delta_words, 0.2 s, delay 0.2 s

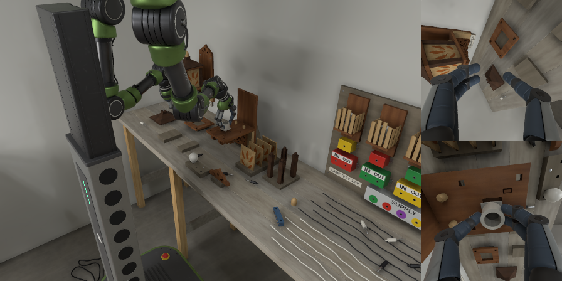R 58 734 1448, 1 100 -1, -81 0 -59, 31, tips 0 -25 145, 12 23 146, -12 24 146. L -203 657 1601, 26 66 71, -21 75 -62, 40, tips 0 29 146, 12 -28 146, -12 -28 147. Base. Camera 1711, -1 50 87, 100 3 0

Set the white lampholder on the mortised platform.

R near 1 close 15t500513496i500489497m500487496 L right 0 tipaway 0 open 1t500500500i500500500m500501500 B500500500
